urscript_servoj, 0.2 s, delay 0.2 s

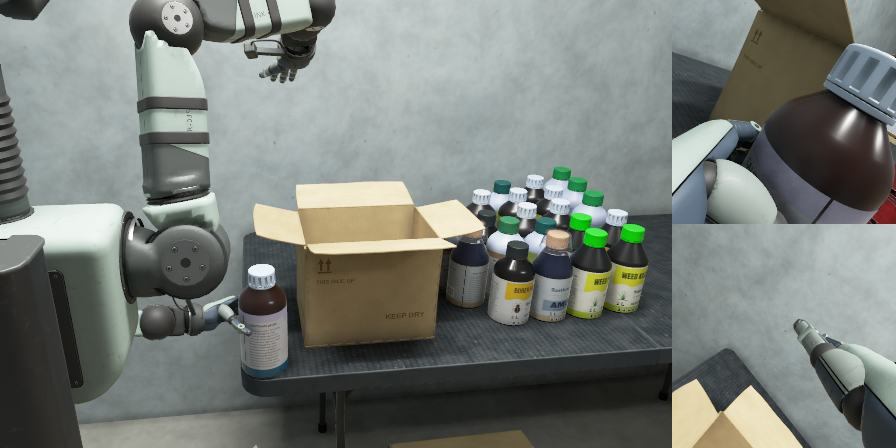R joints 167 -8 -65 92 -73 -28 6, 449 -365 540, 18 3 -98, 98 8 18, 24, tips 46 88 62, 22 121 81, 3 128 88, -15 121 82. L joints 58 -3 70 77 -20 8 -33, 367 -302 119, -37 -91 -18, -93 38 0, 81, tips 12 18 100, 18 -96 100, 3 -93 104, -10 -92 101. Torso joints 713. Camera -624 -305 729, 91 -14 -38, -15 -99 1
servoj([2.9108, -0.1315, -1.1408, 1.6067, -1.2745, -0.4845, 0.0985]) # right
rq_move(179) # right
set_thumb([0.046, 0.088, 0.062]) # right
set_index([0.022, 0.121, 0.081]) # right
set_middle([0.003, 0.128, 0.088]) # right
set_ring([-0.015, 0.121, 0.082]) # right
servoj([1.0142, -0.0557, 1.2134, 1.3451, -0.3575, 0.1452, -0.5714]) # left
rq_move(0) # left
set_thumb([0.012, 0.018, 0.100]) # left
set_index([0.018, -0.096, 0.100]) # left
set_middle([0.003, -0.093, 0.104]) # left
set_ring([-0.010, -0.092, 0.101]) # left
set_torso([0.713])

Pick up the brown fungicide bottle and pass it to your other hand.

servoj([2.9768, -0.1237, -1.0499, 1.5080, -1.3879, -0.5336, 0.1652]) # right
rq_move(180) # right
set_index([0.022, 0.120, 0.082]) # right
set_middle([0.003, 0.130, 0.084]) # right
set_ring([-0.015, 0.122, 0.082]) # right
set_thumb([0.012, 0.009, 0.104]) # left
set_index([0.018, -0.097, 0.100]) # left
set_middle([0.003, -0.092, 0.104]) # left
set_ring([-0.010, -0.092, 0.102]) # left
